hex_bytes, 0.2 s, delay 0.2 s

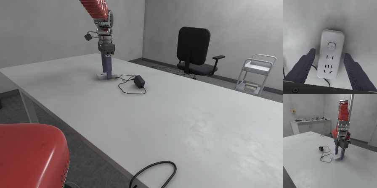R -173 286 787, 1 100 -1, -47 1 88, 67. Camera 311, 3 45 89, 100 -6 0

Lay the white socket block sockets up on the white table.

8018008007F87F6800790
